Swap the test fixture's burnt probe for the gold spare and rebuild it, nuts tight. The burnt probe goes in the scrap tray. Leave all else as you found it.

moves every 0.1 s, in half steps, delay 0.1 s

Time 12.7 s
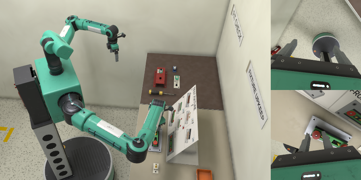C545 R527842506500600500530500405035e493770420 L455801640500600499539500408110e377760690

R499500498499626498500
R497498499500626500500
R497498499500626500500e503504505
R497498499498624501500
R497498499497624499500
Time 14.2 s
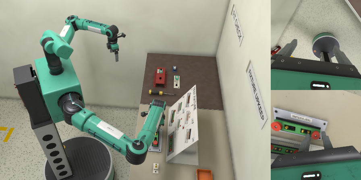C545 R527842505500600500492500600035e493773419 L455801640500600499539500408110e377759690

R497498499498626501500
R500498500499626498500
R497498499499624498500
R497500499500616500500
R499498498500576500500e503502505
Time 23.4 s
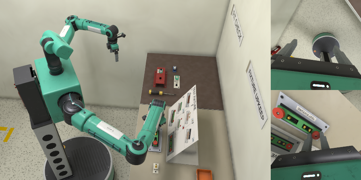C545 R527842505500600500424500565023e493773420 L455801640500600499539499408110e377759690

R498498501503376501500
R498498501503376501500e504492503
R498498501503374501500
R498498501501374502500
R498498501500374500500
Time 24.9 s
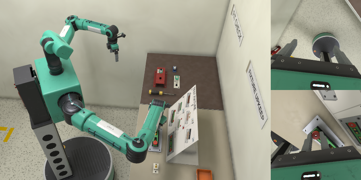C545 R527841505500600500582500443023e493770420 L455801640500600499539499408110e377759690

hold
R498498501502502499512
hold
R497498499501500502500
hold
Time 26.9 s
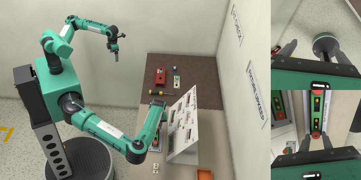C545 R527841505500600500401500514035e493773420 L455801640500600499539500408110e376759690

R497498499500626500500
R497498499500626500500
R497500499500626500500e501506502
R499498498497624499500
R499496498497624499500
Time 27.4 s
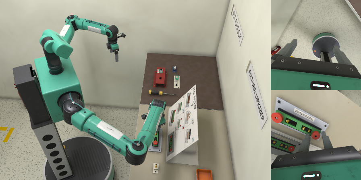C545 R527842505500600500470500595035e493773419 L455801640500600499539500408110e376759690

R497498499499626498500e502504504
R497498499499626498500
R498498501500624500500
R498498501500626500500e503506505
R497500499498618501500
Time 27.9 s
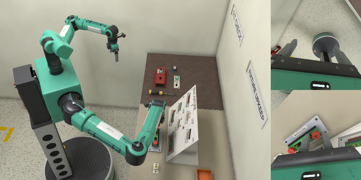C545 R527841505500600500573500569035e492775419 L455801640500600499539499408110e376759690

R497498499498576501500
hold
hold
hold
R500498500500500500478
hold
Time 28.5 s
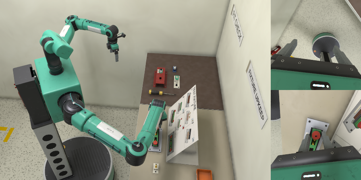C545 R527841505500600500595500530035e492775419 L455801640500600499539499408110e377759690

hold
hold
R497498499502474499500
R497498499502426499500
R497498499502388499500e504490503
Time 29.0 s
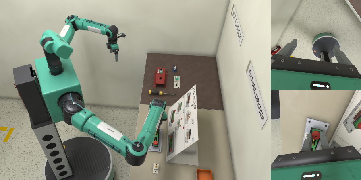C545 R527841505500600500591500542024e492775419 L455801640500600499539499408110e377759690

R498498501502376499500
R498498501502376499500
R500498500502374499500
R500498500503374501500
R500498500503376501500e501494502
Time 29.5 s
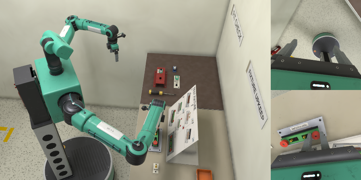C545 R527841505500600499503501600024e493774420 L455801640500600499539499408110e377759690

R500498500503376501500
R498498501502374499500
R498498501502374499500e503492501
R498498501503374501500
R498498501503374501500
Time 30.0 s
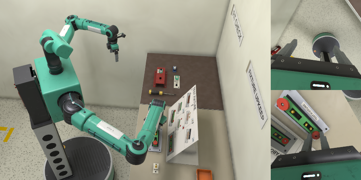C545 R527841505500600500411501546024e493772420 L455801640500600499539500408110e377759690

R498498501503374501500
R498498501501376502500
R498498501501376502500e505492506
R498498501501374502500
R498498501501374502500
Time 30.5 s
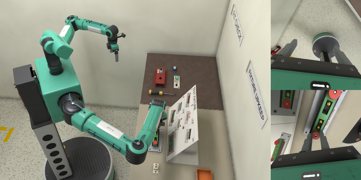C545 R527841505500600500420500440023e493771420 L455801640500600499539500408110e377760690

R498498501502374499500
R498498501502374499500e502496504
R498498501502374499500
R498498501501374502500
R498498501501376502500
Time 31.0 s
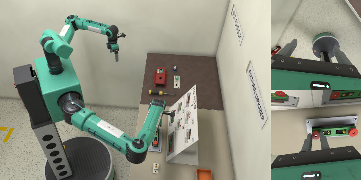C545 R527841505501600500520500402023e493770420 L455801640500600499539500408110e376758690

R498498501501374502500e504494503
R498498501503402501500
R498498501502450499500
R498498501502486499500
hold
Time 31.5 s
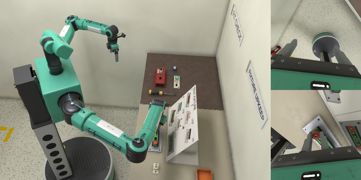C545 R527841505500600500583500444023e493769420 L455801640500600499539499408110e377759690

hold
R498498501500500500512
hold
R497498499
hold
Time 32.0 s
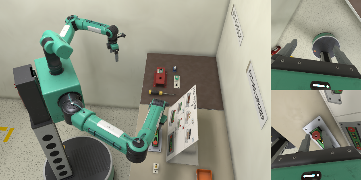C545 R527841506500600500583500445035e493769420 L455801640500600499539499408110e376759690

R497498499500526500500
R497498499500572500500
R499498498500606500500
R499500498500616500500e503502505
R500500500500618500500
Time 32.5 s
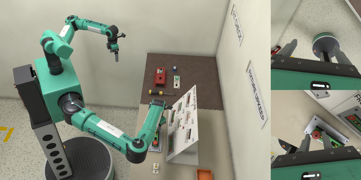C545 R527841505500600500543500410035e493770420 L455801640500600499539499408110e376759690

R498498501497618499500
R497498499498620501500
R499498498500620500500e501502502
R499498498499618498500
R497498499499618498500
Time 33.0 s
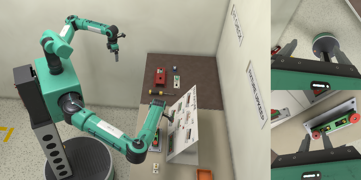C545 R527841505500600500442500419035e493771420 L455801640500600499539500408110e376759690

R497498499500618500500
R499498498500618500500e502504504
R499498498498618501500
R497498499497618499500
R497500499499618498500e502504504
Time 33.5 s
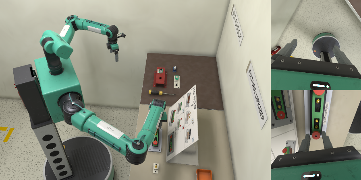C545 R527841505499600500401499511035e493772419 L455801640500600499539499408110e376759690

R498498501499618498500
R498498501500618500500
R497498499500618500500e502502504
R497498499499618498500
R497498499497620499500
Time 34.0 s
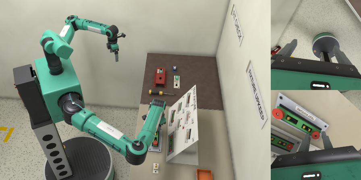C545 R527841505500600500461500592035e493773419 L455801640500600499539499408110e377759690

R497498499498620501500
R497500499500618500500e502504504
R498498501500592500500
R497498499500548500500
R499498498
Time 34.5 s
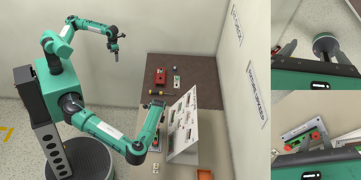C545 R527841505500600500551500586035e493774419 L455801640500600499539500408110e377759690

hold
hold
R498498501500500500478
hold
hold
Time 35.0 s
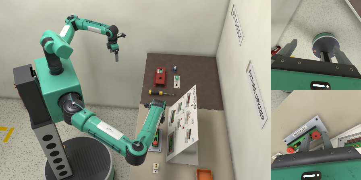C545 R527841505500600500553500585024e493774419 L455801640500600499539500408110e377759690

hold
R497498499499474498500
R497498499500428500500
R497496499500394500500
R499496498500384500500e504490505
